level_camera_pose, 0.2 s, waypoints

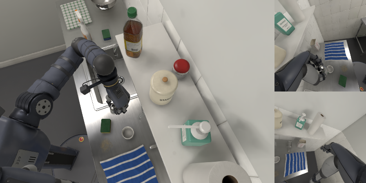R -184 442 -29, 0 100 0, 95 0 -33, 96, tips 15 -12 123, 21 106 124, 4 106 125, -13 107 122, -28 104 102. L -111 726 234, -29 96 -3, -72 -20 66, 25, tips 16 -26 124, 22 -65 125, 4 -66 126, -12 -60 122, -28 -62 109. Camera 1176, -1 92 39, 100 1 0
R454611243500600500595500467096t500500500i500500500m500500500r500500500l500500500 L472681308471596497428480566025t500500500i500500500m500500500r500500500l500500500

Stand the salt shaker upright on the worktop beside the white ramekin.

L469694303471596498431480570010t501483495i499510497m500507497
